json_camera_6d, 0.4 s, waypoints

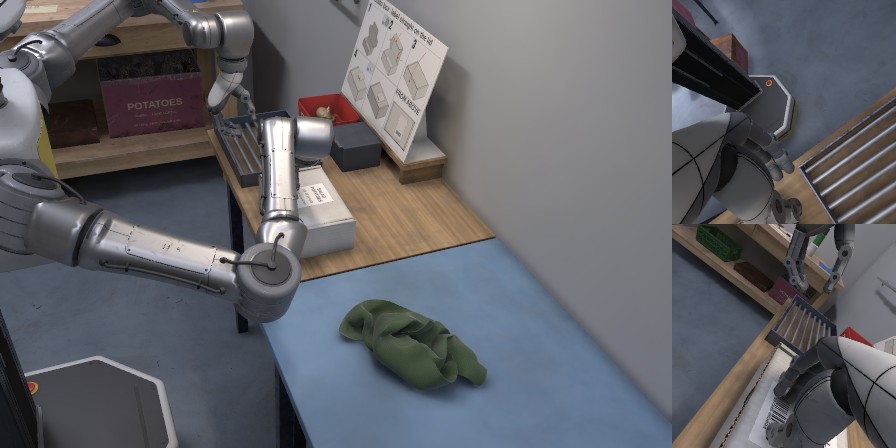R -107 -66 1457, -4 79 61, -35 -59 73, 30, tips 15 28 134, 25 73 135, 7 74 135, -11 74 132. L -218 -239 1537, 46 58 67, 82 -57 -6, 28, tips 15 -28 134, 25 -72 136, 6 -73 135, -11 -74 131. Base. Camera 924, 4 -80 -60
{"right": {"position": [-0.107, -0.066, 1.457], "rotation": [-0.935, 0.184, -0.303, -0.352, -0.585, 0.730], "gripper": 0.030, "thumb": [0.015, 0.028, 0.134], "index": [0.025, 0.073, 0.135], "middle": [0.007, 0.074, 0.135], "ring": [-0.011, 0.074, 0.132]}, "left": {"position": [-0.218, -0.239, 1.537], "rotation": [-0.350, -0.573, 0.741, 0.817, -0.574, -0.058], "gripper": 0.028, "thumb": [0.015, -0.028, 0.134], "index": [0.025, -0.072, 0.136], "middle": [0.006, -0.073, 0.135], "ring": [-0.011, -0.074, 0.131]}, "base": [0.000, 0.000, 0.000]}

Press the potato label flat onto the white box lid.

{"right": {"position": [-0.104, -0.077, 1.441], "rotation": [-0.935, 0.181, -0.306, -0.352, -0.590, 0.726], "gripper": 0.038, "thumb": [0.014, 0.021, 0.134], "index": [0.025, 0.079, 0.135], "middle": [0.007, 0.079, 0.135], "ring": [-0.011, 0.079, 0.132]}, "left": {"position": [-0.217, -0.239, 1.538], "rotation": [-0.350, -0.573, 0.741, 0.817, -0.574, -0.057], "gripper": 0.029, "thumb": [0.015, -0.028, 0.134], "index": [0.025, -0.072, 0.136], "middle": [0.006, -0.073, 0.135], "ring": [-0.011, -0.074, 0.131]}, "base": [0.000, 0.000, 0.000]}
